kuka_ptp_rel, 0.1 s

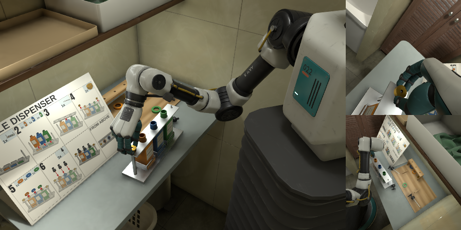R joints 13 20 115 46 -96 -30, 448 -230 139, 0 0 -100, 66 75 -1, 16, tips 16 31 124, 24 63 125, 6 62 124, -10 41 57, -21 40 52. Torso joints 449. Base. Camera 496 440 808, -20 -75 -63, -97 26 0

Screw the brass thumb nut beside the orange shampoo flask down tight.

PTP_REL {A1 -0.55, A2 -0.72, A3 0.69, A4 -2.28, A5 0.45, A6 2.32}
GRIP(0.8)
